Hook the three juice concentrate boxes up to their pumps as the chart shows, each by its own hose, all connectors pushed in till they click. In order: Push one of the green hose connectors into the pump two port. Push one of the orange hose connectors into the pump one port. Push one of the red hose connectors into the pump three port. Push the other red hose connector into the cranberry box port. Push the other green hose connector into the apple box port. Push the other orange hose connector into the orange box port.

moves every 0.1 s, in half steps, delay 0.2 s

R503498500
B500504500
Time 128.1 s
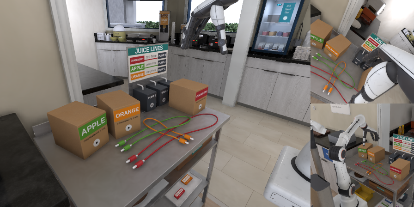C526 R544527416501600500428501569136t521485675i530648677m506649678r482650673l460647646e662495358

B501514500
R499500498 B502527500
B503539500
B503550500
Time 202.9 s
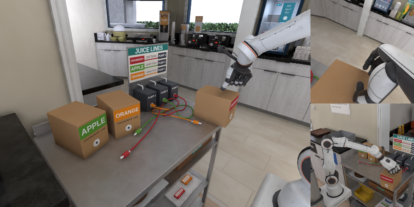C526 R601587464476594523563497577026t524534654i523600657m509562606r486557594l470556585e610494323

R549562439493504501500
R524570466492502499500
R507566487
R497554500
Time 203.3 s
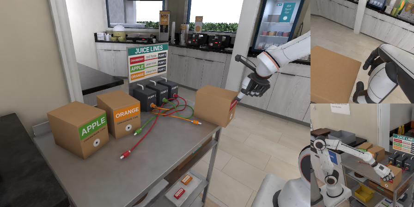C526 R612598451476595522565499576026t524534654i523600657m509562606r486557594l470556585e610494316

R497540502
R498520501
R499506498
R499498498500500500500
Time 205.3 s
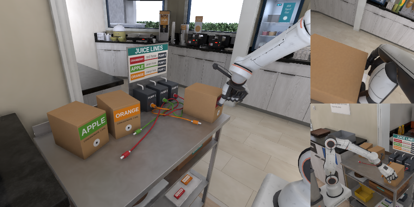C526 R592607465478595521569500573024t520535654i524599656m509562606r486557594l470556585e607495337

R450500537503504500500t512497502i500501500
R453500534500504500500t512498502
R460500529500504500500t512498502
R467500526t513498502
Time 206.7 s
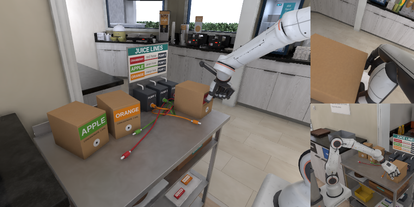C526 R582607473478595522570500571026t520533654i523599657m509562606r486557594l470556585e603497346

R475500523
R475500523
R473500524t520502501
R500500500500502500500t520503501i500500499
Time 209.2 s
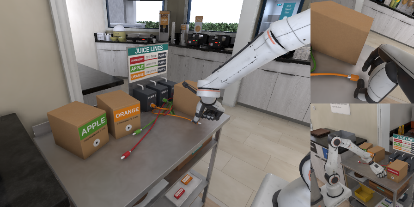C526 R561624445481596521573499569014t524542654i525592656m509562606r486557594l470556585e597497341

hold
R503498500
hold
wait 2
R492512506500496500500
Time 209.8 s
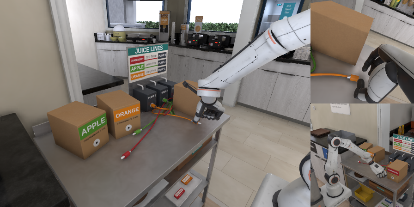C526 R562624445481596520573500569014t524542654i525592656m509562606r486557594l470556585e598497341

R481524512500492500500
R483528511
R491524507500496500500
R495522504
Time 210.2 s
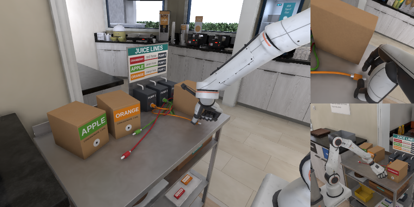C526 R559628447481596519570500571014t524542654i525592656m509562606r486557594l470556585e596497343

R497518502
R498510501
hold
Rt500499501
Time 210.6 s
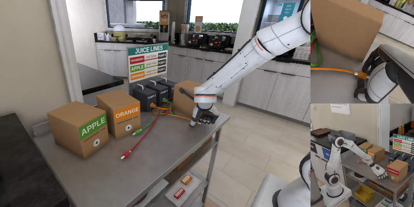C526 R558632448481596519569500572013t524542654i525592656m509562606r486557594l470556585e593499347

hold
Rt500502501i500498501
Rt500504500i500496500
Ri500495500
Rt500503500i500495500
Rt500502500i501495500
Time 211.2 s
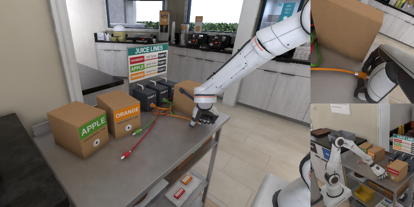C526 R558632448480596519569500572009t524545654i525589656m509561606r486557594l470556585e593499347

Ri501495500
Rt500502500i501495500
Rt500502499i500497499m500500499r500500498l500500499
Rt501506497i501494496m500500496r500500496l501500496
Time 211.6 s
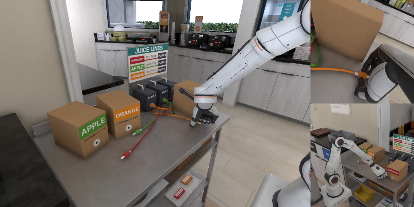C526 R558632448480596519569500572005t525546655i526585657m509561606r486557594l470556585e593499347

Rt501510495i502490494m500499495r500500496
Rt501508496i501493496m500500495r500500496l501501496
Rt500506498i500495498m500500495r500500496l501501496
Rt500504499i500496499m500500495r500500496
Rm500500496r500501496l501501497
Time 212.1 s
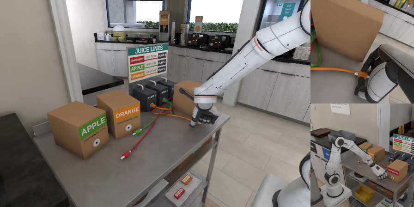C526 R558632448481596519569500572003t525548653i526583655m509561600r486557589l470556581e593499348

Rm500500496r500501496l500501497
Rm500500496r500501496l500501497
R500498497m500500496r499501496l500501497
R490488490500506500500m500501496r499501497l500501497
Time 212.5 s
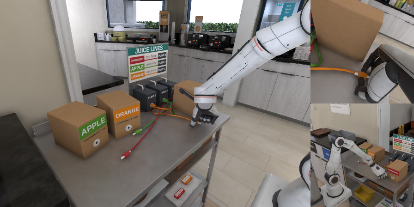C526 R558632448481596519569500572004t525547654i525584656m509561595r486558585l470557577e593499347

R475478479500514500500
R454480458500526500500t500505498i501495498m500502498r500502498l500501498
R436490441500536500500t500506498i501493498m500502499
R422496434498540501500t500508497i501492497r500502499
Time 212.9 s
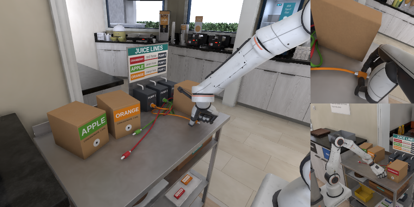C526 R555630446481596520573500569004t525547654i525584656m509562590r486558581l469559573e592499346

R420498434498542501500t501509497i502491496r499502499
R416500436498542501500t501510496i502490495
R417504440496540501500t501511496i502489495
R417506443496540501500
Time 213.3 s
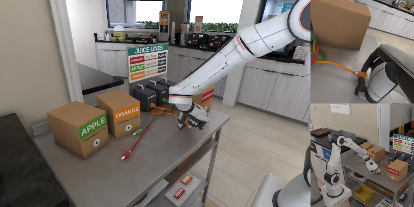C526 R541628433488596526590499544005t525548654i525583657m509564589r486560580l469559572e582502346

R425508450497536502500
R445514462497526502500
R466520476498516501500
R487514490
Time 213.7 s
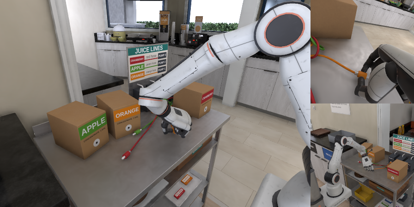C526 R524629421496596528599499516004t525548654i525583656m509564589r485561579l469559572e567509349

hold
R503498498
Rt500507497i501493496
Rt500504498i501496498
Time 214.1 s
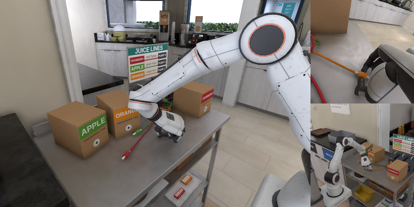C526 R519632418499596528600499509004t525548654i525583656m509564589r485561579l469559572e562513350

Rt500501499i500498499
R502498499498500501500t500499500i500500501
R502496499t500499500i500501500
R503492498t500499500i500502500
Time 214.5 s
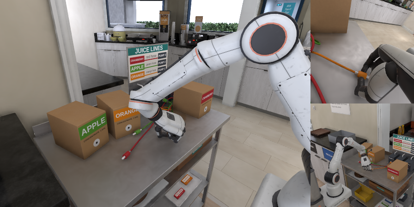C526 R519632417498596528600500509006t526547654i525584656m509564589r485561579l469559572e562513350

R502482493t500498499i500502499
R503466488501498502500t499494500i499506499m500499502r500499502l500499502
R504448482501492502500i499506500m500499508
R501440479503484500500t499497500m500497511r500497508l501497507
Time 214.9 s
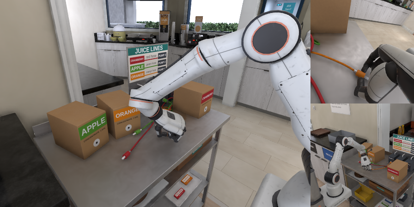C526 R520631417498596527600500509008t526546654i525586657m509564589r485561579l469559572e563512349

R491454482506466501500m500498511r500498505l501498504
R482474484508448501500t500501500m500500508r501496506l501498508
R479482486510438503500r500499507
R476484486511434504500m500501503l501499506
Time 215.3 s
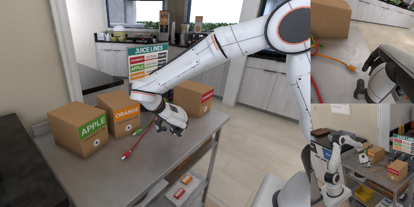C526 R518620413492596528597501523014t525541654i524592657m509561600r486558586l469557578e571505343

R476486486509436505500r500501505
R474486487509436505500
R473488488507436505500
R470492485505436506500
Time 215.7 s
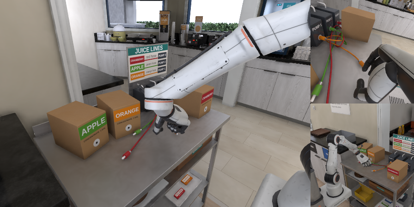C526 R511616410474593527572500570014t525542654i524592657m509562605r486557593l470555584e587498333

R468494485505434506500
R466496486505434506500
R465498484504436505500
R462498484501434504500
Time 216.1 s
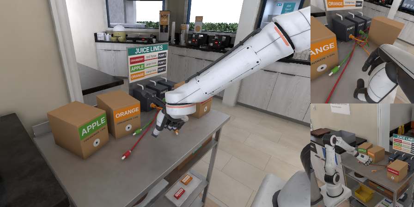C526 R503615406461591514530498595014t525542654i524592657m509562605r486557594l470555585e597495329

R462496484501434504500
R463496486501438504500
R476498489500456503500
R487498493498474501500
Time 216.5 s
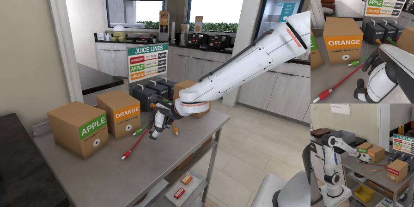C526 R495615402457590497487497599014t525542654i524592657m509562605r486557594l470555585e600495329

R491494495498482501500
R490494497500484500500
R489494499501484502500
R489496499500484503500
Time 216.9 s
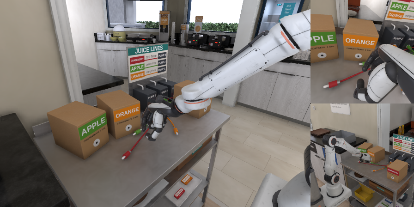C526 R491616399459590485462498593014t525542654i524592657m509562605r486557594l470555585e598495331

R490496497500484503500
R485498494500474500500
R473500488500456497500
R464508487499442496500
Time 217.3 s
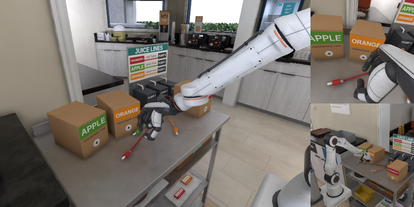C526 R488615398461590480451497587014t525542654i524592657m509562605r486557594l470555585e597496334

R465518484499440496500
R470526485500452497500
R482536486500472500500
R491534489500488503500
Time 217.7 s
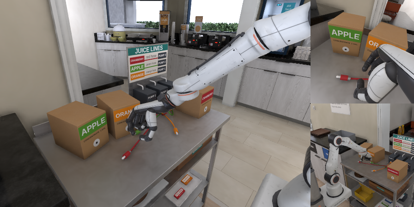C526 R481618394476591467418500558014t525542654i524592657m509562605r486557594l470555585e586500345

hold
hold
hold
hold
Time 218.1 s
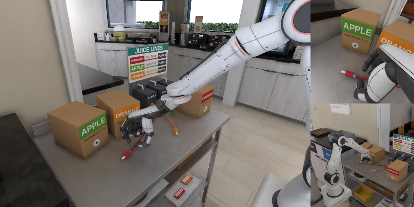C526 R479624392479591465413500550014t525542654i524592657m509562605r486557594l470555585e583502348

R486506483502502503500
R476514466504504505500
R475524461504504505500
R481526469504504505500
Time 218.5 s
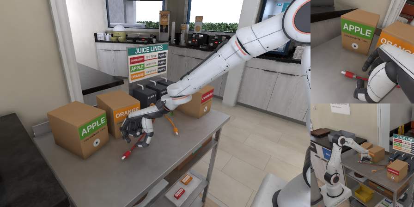C526 R478624391478591465414498551014t525542654i524592657m509562605r486557594l470555585e582502348

R490528480
R497524490
R502514499
hold
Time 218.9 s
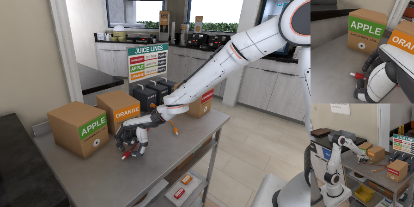C526 R473630385475591468415495553014t525542654i524592657m509562605r486557594l470555585e579503347

hold
Rt499499501
Rt499502501i501497500
Rt499504501i501495500
R502500499i501495500
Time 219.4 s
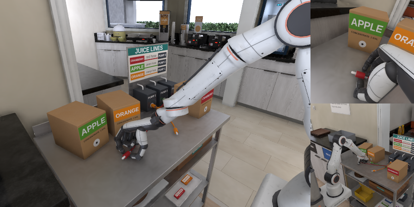C526 R473632384475591468415495553014t525542654i524592657m509562605r486557594l470555585e578503347

Rt499503500i500495500
Rt499502500i500495500
Rt499502500i500495500
Rt499499500i500499499
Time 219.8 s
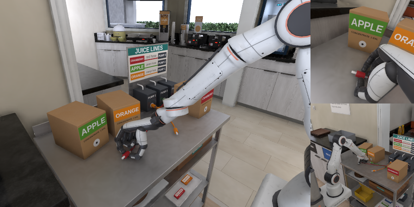C526 R473632384475591468415495553007t525546654i525586657m509562605r486557594l470555585e578503347

Rt500506497i501492496m499500498r500500498l500500498
Rt501515493i503484491m500499495r500500496l501500496
Rt502522489i504478487r500500496
Rt502518492i504484491m500500495r500500496l501501496
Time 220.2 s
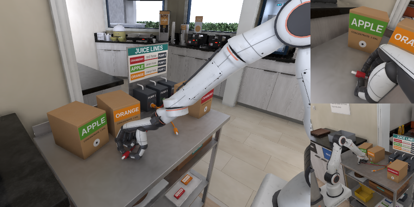C526 R473632384475591468415495553004t525547653i526582656m509562603r486557592l470555583e578503347

Rt502515495i502486494m500500495r500500496l501501496
Rt501510497i497490496r500500496
Rt502510497i498491496m500500496r499501496l500501497
Rt502512495i500488494m500500496r499501496l500501497
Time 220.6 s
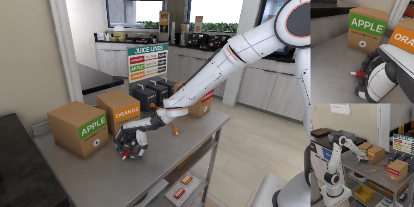C526 R473632384475591468415495553003t524548654i527582656m509562597r487557587l470556578e578503347

Rt502515494i502486493m500500496r499501496l500501497
Rt502517492i503483491m500500496r500501496l500501497
R502494499t503520491i504481490m500501497
R503486500t503522489i504479488r500502498l500501498
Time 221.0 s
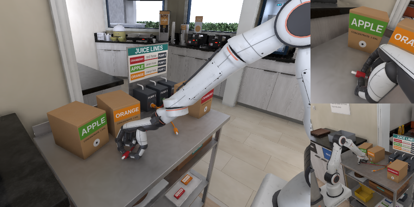C526 R473632384475591468415495553003t525548654i526582656m509562592r486557583l470558575e578503347

R508470504500502500500t503518492i503483491m500502498r500502498l500501498
R519458511500506500500t503513494i499487493m500501497r499502498l500501498
R548460526500516500500t503511496i499489495m500502498r499502498l500501498
R579468542499526498500t503513494i501487493r499502499l500501500
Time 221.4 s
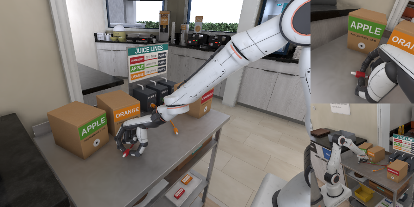C526 R475627385474591468416495555003t525548654i527582656m509564589r486560579l469559572e582501345

R595472553499532498500t502516493i502485492
R599474557499536498500t502519491i503483490m500500501l501500501
R601478558499538498500t502521490i504481489
R603480556500538500500t502523488i504479487
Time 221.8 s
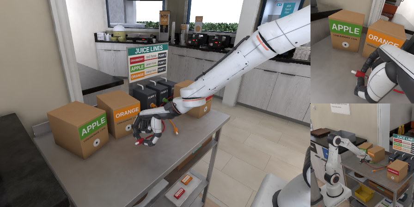C526 R493620397467591475431496573004t526548654i526582656m509565588r485561579l468560571e595496338

R604484558500542497500
R601488558500544497500
R599494557500544497500
R600498556498546497500
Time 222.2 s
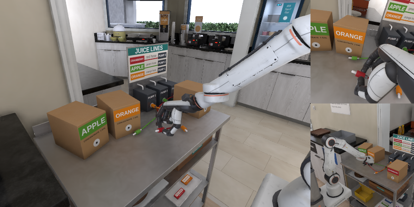C526 R512616408461591484453496588004t526548654i526582656m509565589r485561579l469560572e604495331

R603502556498550497500
R601504558498550497500
R600506556498550497500
R599506557498552497500
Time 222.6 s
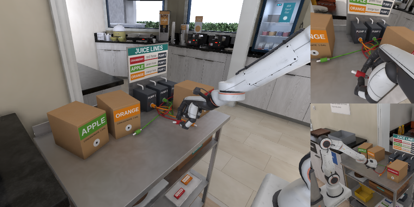C526 R536615423457590498492498600004t526548654i526582656m509565589r485561579l469560572e610494322

R600504559498554497500
R600504559499552496500
R599504557500550497500
R598504560500550497500
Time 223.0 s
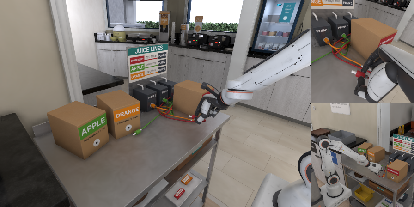C526 R555616435459591510525500597004t526548654i526582656m509565589r485561579l469560572e610494322

R595506565500548497500
R592510568499546496500
R586516570499540496500
R572520565500532497500
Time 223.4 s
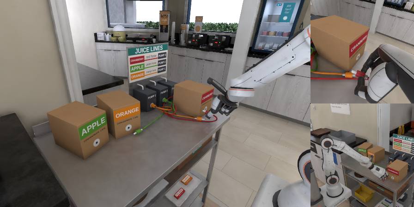C526 R578618451466591524560501580004t526548654i526582656m509565589r485561579l469560572e607494331

R543530548500522497500
R517536528500512497500
R504524512
R500508503
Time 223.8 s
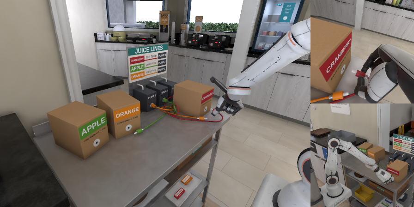C526 R588623461470591528571502570004t526548654i526582656m509565589r485561579l469560572e605496341

R500500500t502521490i504481489
Rt501517493i503484492
Rt502519491i504482490
R498498501500500497500t502522489i504479488
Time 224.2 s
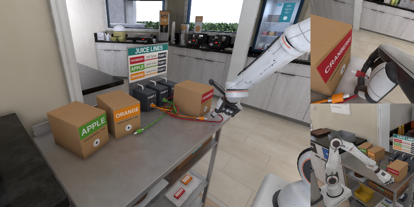C526 R588626462471591529572501569004t526548654i526582656m509565589r485561579l469560572e604497345

R492496509497498492500
R486494514491498489500t501518492i499483490
R481494518489496489500t501519491i500482489
R480496516490496490500t502521490i502480488
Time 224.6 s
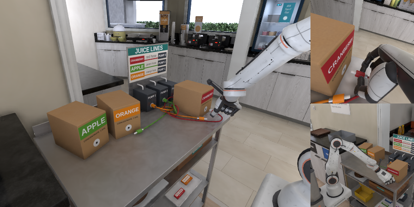C526 R587625463476594526572499569004t526548654i528582657m509565589r485561579l469560572e603497347

R483498514493498495500t502523489i504479488
R487498510
R491498507500498500500i502479487
R492498506t503522489
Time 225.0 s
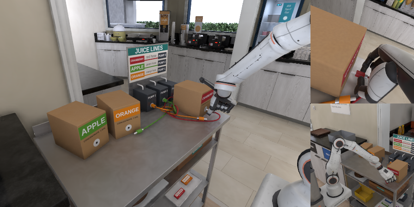C526 R584625466480596520571500570003t526548654i528582657m509565589r485561579l469560572e601499350

R492496506
hold
hold
R500498497
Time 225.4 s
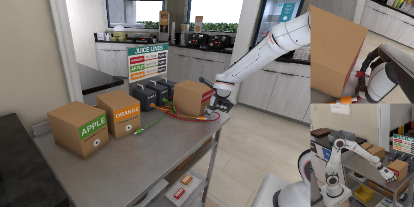C526 R583625467479596520571500571003t524549653i529582657m509565589r485561579l469560572e601499351

R509498488
R517498479
R523498477t503518491i500482489
R516498485t503514494i500486492m500500498r500501498l500500499
